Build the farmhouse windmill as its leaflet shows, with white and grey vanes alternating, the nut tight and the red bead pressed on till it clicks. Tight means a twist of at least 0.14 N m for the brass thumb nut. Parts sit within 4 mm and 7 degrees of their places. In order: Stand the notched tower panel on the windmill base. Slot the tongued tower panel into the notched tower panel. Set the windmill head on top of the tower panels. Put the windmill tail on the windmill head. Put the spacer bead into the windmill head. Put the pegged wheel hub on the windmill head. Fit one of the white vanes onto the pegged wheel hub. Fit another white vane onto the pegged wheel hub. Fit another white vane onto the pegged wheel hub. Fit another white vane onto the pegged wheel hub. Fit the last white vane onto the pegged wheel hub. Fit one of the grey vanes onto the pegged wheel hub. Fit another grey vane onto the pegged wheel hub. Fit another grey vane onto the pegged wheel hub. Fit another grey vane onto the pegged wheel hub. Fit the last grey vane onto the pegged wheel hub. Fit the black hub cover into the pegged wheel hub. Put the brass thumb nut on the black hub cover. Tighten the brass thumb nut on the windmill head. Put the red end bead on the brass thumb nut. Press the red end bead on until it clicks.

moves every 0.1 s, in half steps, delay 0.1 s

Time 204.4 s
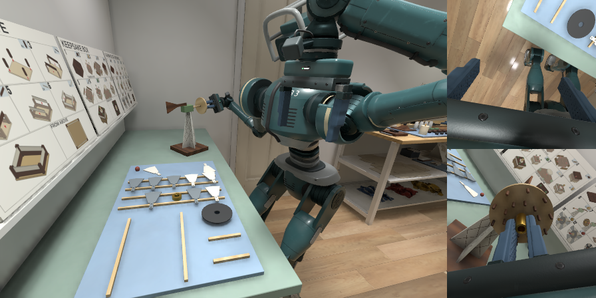C521 R469550557433505426460413531015e555582553 L538531349500600500452500588110e605504327

R490500486
R484502482e500498500
R481502480e498500500
R479500479
R479500477
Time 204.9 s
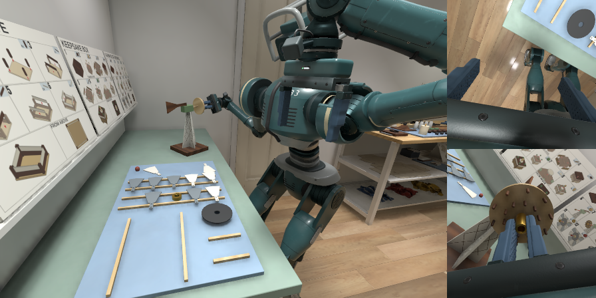C521 R465551553433505426460413530015e555583552 L538531349500600500452500588110e605504327

R479502479
R481502480
R488500486
R494500492
hold
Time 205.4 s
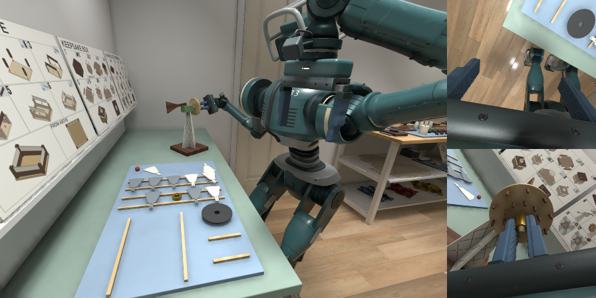C521 R460551548433504426461413531015e553584552 L538531349500600500452500588110e605504327

hold
hold
R500500500500500500513
hold
hold
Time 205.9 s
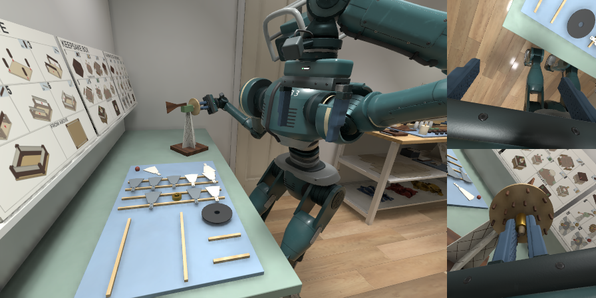C521 R460551547433505426460413530015e552584552 L538531349500600500452500588110e605504327

hold
R504500504
R510500510
R517498520
R525498527
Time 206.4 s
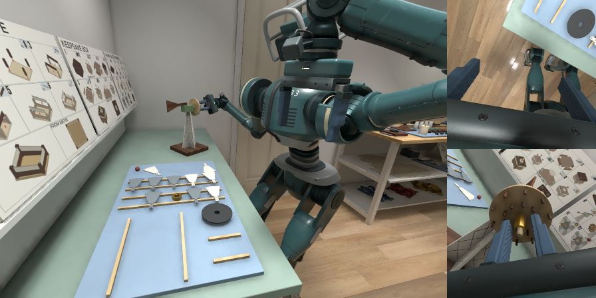C521 R461551548433505426461413530028e553584552 L538531349500600500452500588110e605504327

R531498531500500500494
R533498533
R545500537
R569500542
R575502542
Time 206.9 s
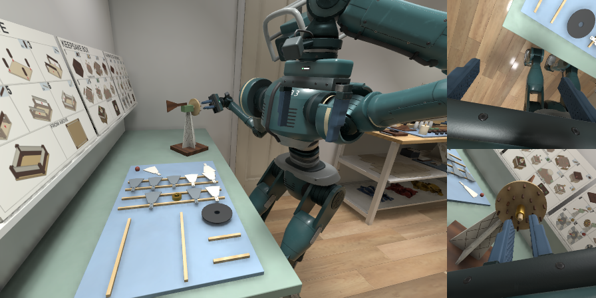C521 R468550556433505426460413530022e556582552 L538531349500600500452500588110e605504327

R563500534
R539500519
R516500508
hold
hold
